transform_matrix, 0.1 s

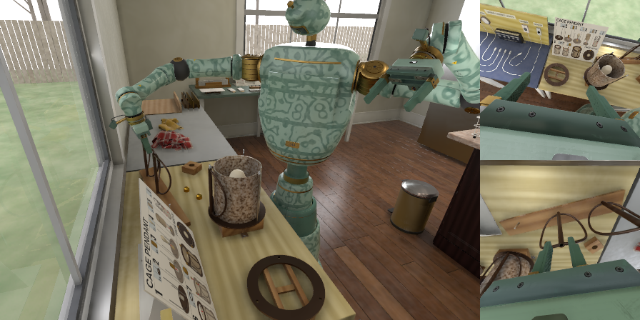R 441 -515 238, -16 10 -98, -54 -84 0, 31. L 416 292 531, 59 -44 -68, -67 -73 -10, 110. Base. Camera 1175 253 698, -80 -39 -45, -44 90 2
right matrix: 0.828 -0.537 -0.162 0.441 -0.527 -0.843 0.103 -0.515 -0.191 0.000 -0.982 0.238; gripper: 0.031
left matrix: 0.450 -0.674 0.586 0.416 -0.517 -0.732 -0.445 0.292 0.729 -0.103 -0.677 0.531; gripper: 0.110
base: 0.000 0.000 0.000

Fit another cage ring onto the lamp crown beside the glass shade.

right matrix: 0.829 -0.533 -0.166 0.440 -0.523 -0.846 0.104 -0.514 -0.196 0.000 -0.981 0.233
left matrix: 0.450 -0.674 0.586 0.416 -0.517 -0.732 -0.445 0.292 0.728 -0.103 -0.677 0.531
